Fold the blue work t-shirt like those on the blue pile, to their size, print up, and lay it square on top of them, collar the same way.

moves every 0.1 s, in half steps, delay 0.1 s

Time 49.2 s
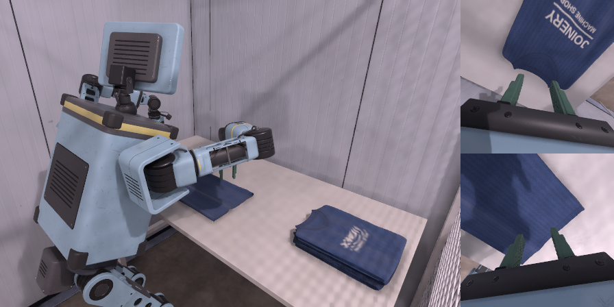C523 R500658544500600500598499518049e528586473 L399645630500600501465501406049e337566594

R433496496500536500504 L474478446498480501504
R431496497500536500500 L474480446498480501500
R428496496500536500500e481488528 L474482446500480500500
R427498497501536502500e476488532 L475484443500482500500
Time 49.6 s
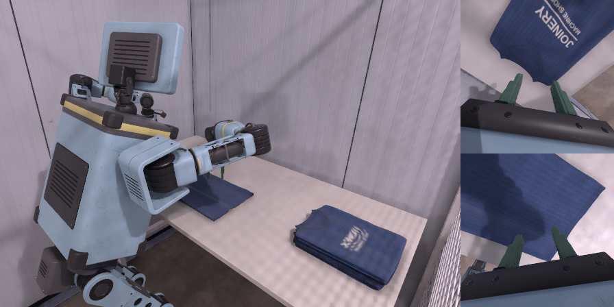C523 R485657543501600500600499491053e525584478 L393640618500600501480501402053e326566590

R425498498501536502505 L475484443500482500504
R421500500500534500500 L474490441498480501500
R420498503500534500500 L476490440498480501500
R427498502500532500500 L478494444500482500500
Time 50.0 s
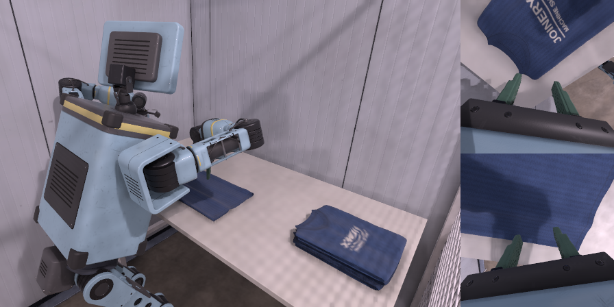C523 R469657542500600500594500466058e519582485 L388638606500600501494501400057e316569585

R436500502500528500500 L482496451500484500503
R450500503500522500500e473492527 L485498463498488501500
R465500502501514502503 L489500474498492501500
R482500500501508502500 L495500487
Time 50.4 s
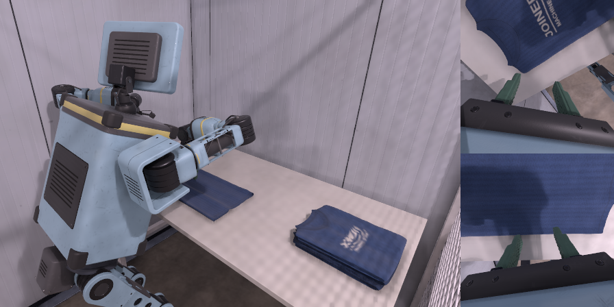C523 R456657543501600500586500449058e513582493 L384637596500600501505501400060e309576583

R494500501
hold
hold
hold
hold
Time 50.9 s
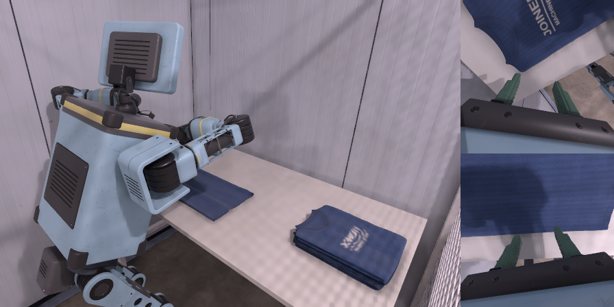C523 R455657543500600500585500447061e511581494 L384637595500600500506501400060e308578582

hold
L498502501499498498500
L498502505499494498500e492508497
L497504508498490496500e494508496
L497506513497488495500
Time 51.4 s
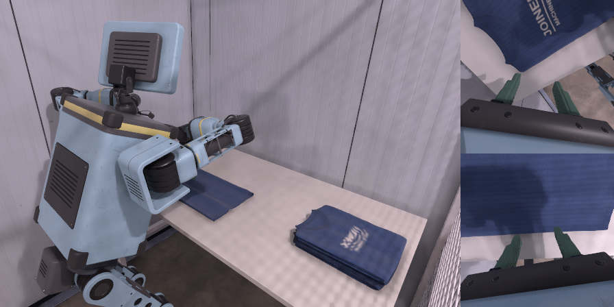C523 R455657543500600500585500447061e512581494 L384637595500600500507500400060e308579582

L498510514496484493500e488524495
L497514517494480492500e488526495
L498516519494478492500e489536497
L500520518491476491500e494544496
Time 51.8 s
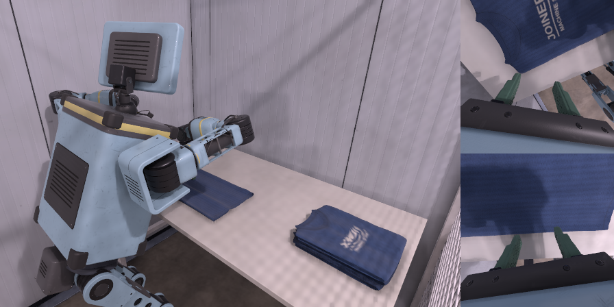C523 R455657543500600500585500447061e512582494 L383639598506600497519496402060e305583581

L505526518488474490500e495548498
L510528520488474490500e496550497
R500498500e501502497 L515532517487474489500e501556502
Re498496501 L523536513486472489500e509564504
